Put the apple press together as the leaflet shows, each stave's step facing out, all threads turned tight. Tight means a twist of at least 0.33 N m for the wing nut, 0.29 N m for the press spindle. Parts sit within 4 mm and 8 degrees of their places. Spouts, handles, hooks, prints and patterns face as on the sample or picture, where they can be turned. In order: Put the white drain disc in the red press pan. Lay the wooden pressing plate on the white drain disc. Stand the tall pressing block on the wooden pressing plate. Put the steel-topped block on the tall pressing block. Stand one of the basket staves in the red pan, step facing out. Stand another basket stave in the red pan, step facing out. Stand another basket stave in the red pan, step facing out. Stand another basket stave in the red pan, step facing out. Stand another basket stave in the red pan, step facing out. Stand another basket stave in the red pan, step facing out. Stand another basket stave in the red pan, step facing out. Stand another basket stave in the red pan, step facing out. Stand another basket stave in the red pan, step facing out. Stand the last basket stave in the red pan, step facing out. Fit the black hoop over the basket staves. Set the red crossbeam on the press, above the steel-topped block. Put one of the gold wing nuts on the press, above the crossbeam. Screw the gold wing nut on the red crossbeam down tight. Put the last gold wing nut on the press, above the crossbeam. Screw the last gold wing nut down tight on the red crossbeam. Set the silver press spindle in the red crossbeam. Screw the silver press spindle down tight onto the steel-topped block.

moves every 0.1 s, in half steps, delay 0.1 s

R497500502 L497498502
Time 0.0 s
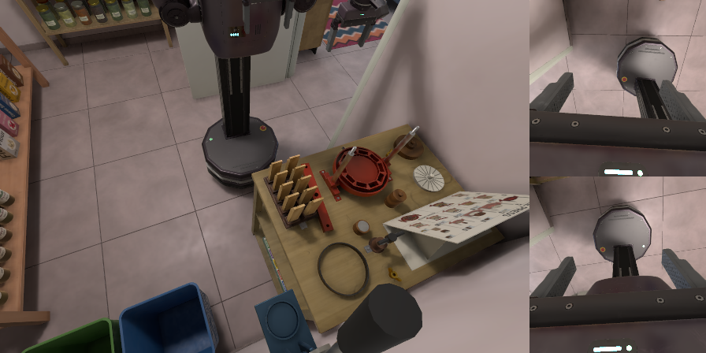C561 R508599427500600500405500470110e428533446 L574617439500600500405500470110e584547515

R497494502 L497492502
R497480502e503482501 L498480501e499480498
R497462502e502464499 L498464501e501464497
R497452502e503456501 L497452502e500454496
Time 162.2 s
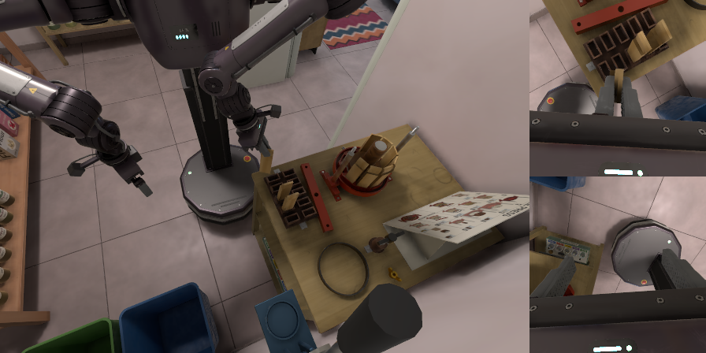C561 R420661332500600500428500569110e355561346 L516652356545589492482500402008e538541369

B512536572
B512537575
B513537576
B513536574
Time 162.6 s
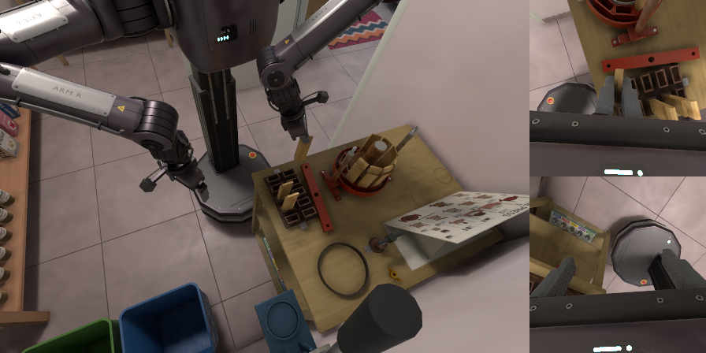C561 R459661327500600500414500552110e393561328 L548652372546589502504500400008e566541389

B512535571
B511532565
B510528558
B509524549
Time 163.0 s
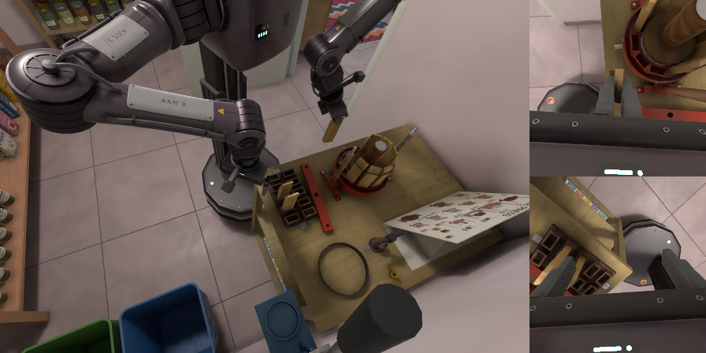C561 R499661331500600500405500532110e433561317 L576652394544589512525500403008e590541415

B507519538
B505513527
B503507515
hold
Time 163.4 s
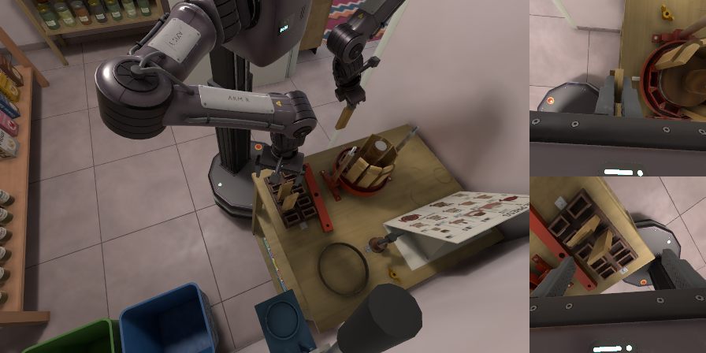C561 R521661338500600500402500520110e457561315 L589652409542589517537500407008e600541431

hold
hold
hold
hold
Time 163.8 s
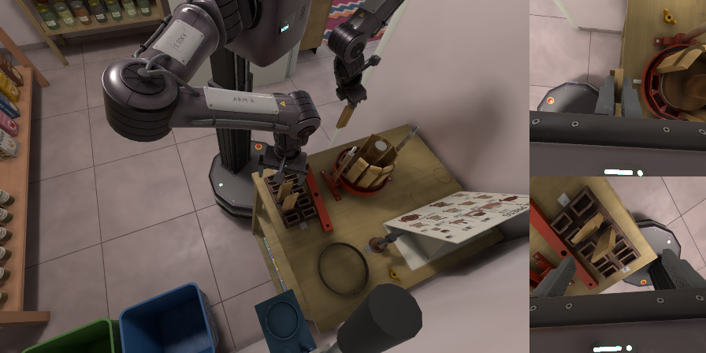C561 R521661337500600500402500519110e459561315 L589652410542589517538500407008e601541432

hold
hold
hold
hold
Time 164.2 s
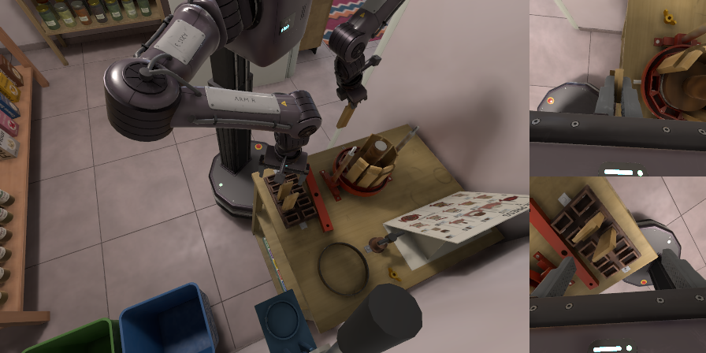C561 R522661338500600500402500519110e459561315 L590652410542589517538500407008e601541433

L506502487e489492490
L516506470e477486484
L524508453e481494481
L530508443e487508480
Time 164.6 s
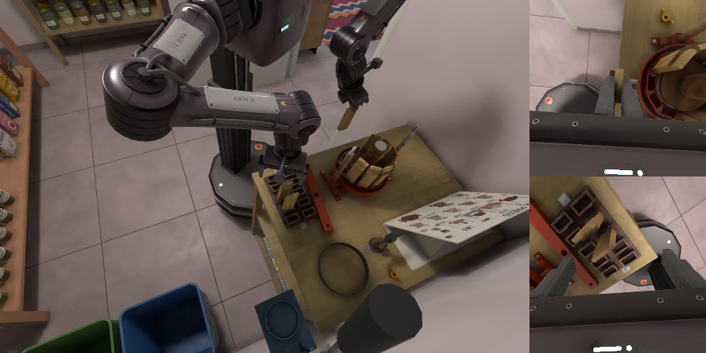C561 R522661338500600500402500519110e459561315 L591653407542589518538500407008e598539430

L532510439
L529512438
L526514445
L522516457
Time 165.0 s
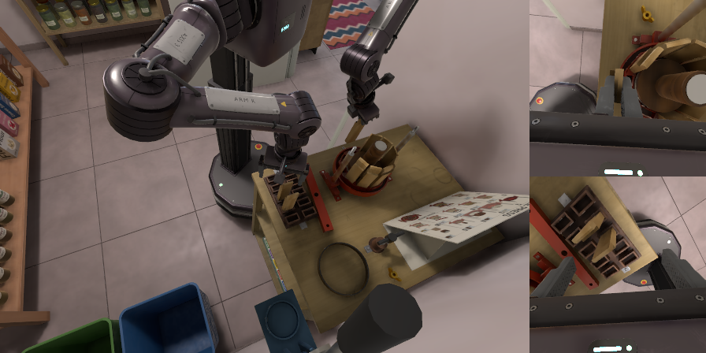C561 R522661337500600500402500519110e459561315 L598656393542589518538501408008e595542426

L513522475e499530487
L505524492e503532491
L499514503
hold
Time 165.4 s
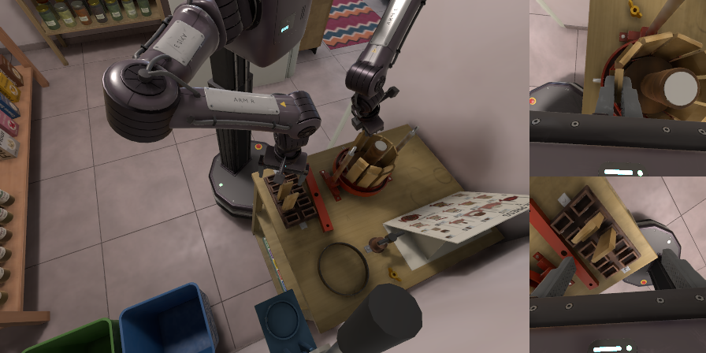C561 R522661337500600500402500519110e459561315 L601661386542589518538500407008e594548422

L498500504500502500500
hold
L499498503
hold
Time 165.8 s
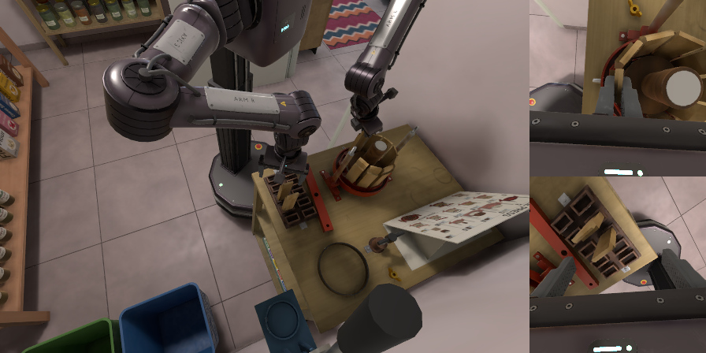C561 R522661338500600500402500519110e459561315 L601661386542589517537500407008e594548422

hold
L500498504
L502496506
hold
hold
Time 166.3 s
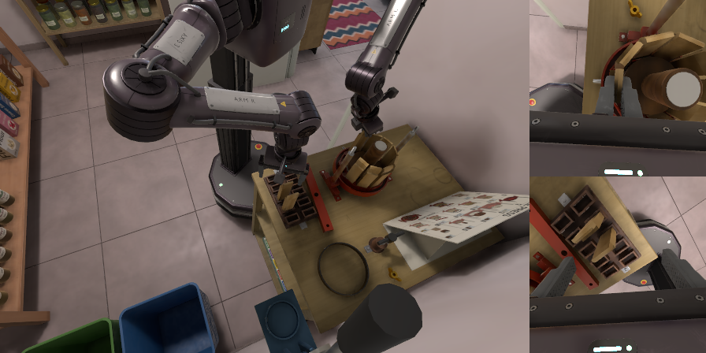C561 R522661337500600500402500519110e459561315 L601661386542589517537500407008e595548422

hold
L499502503
L499506503
L501508502
L501510502498500501500
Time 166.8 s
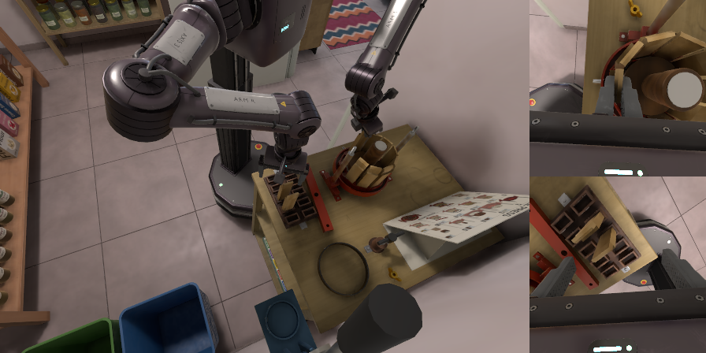C561 R522661337500600500402500519110e459561315 L601662386542589517537500407008e595548422

L499510503
L499510503
L498510501
L498510501
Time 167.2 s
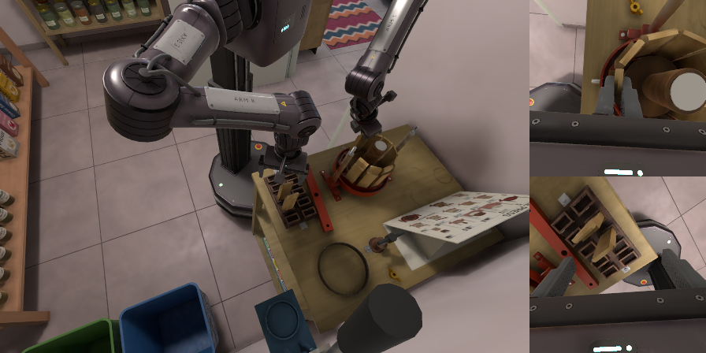C561 R522661338500600500402500519110e459561315 L601664386542589517537500407008e595550422

L499508503
L499508503
L499510503
L499510503
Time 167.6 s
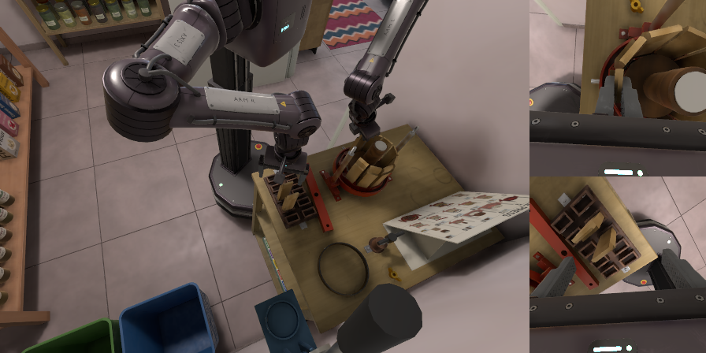C561 R522661337500600500402500519110e459561315 L601667386542589517537500407008e595552421

L499510503
L499510503
L499506503
hold
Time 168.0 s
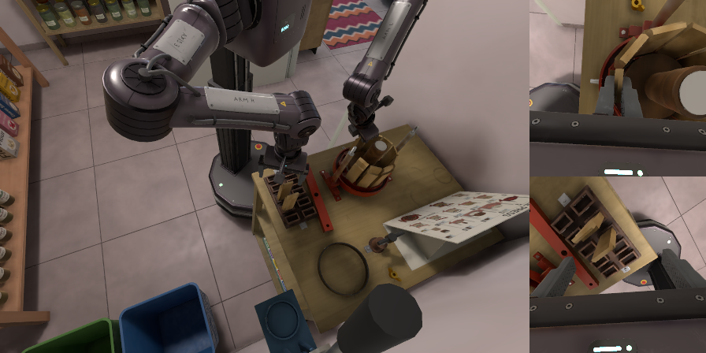C561 R522661338500600500402500519110e459561315 L601669386542589517537500407008e594554421

L499498503
hold
hold
hold
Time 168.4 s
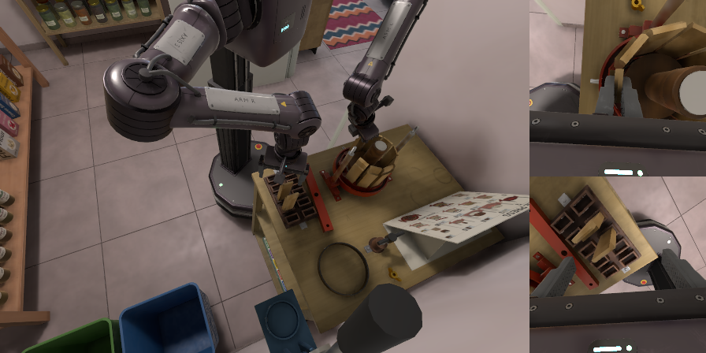C561 R522661337500600500402500519110e459561315 L601669386542589517537500407008e595553421

hold
hold
L499500503500500500514
hold
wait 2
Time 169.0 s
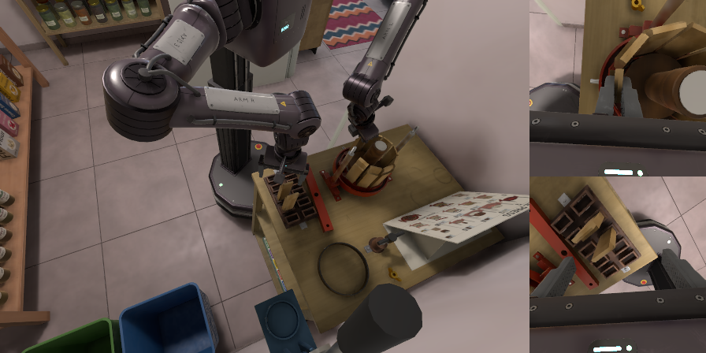C561 R522661337500600500402500519110e459561315 L601669386542589517537500407008e594554420

hold
hold
R502498503500508500460 L499488503
R508498505500524500460 L499468503
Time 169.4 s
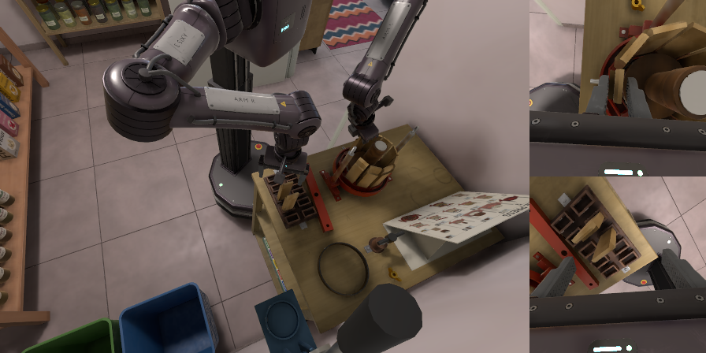C561 R522661337500600500402500519110e459561315 L601669386542589517537500407022e594554421

R516498506500544500460 L499456506498500504500
R523500509500562500500 L497454509495500510500
R526504511500572500500 L490462528491500520500
R525510510499576498460 L482478557488500529500
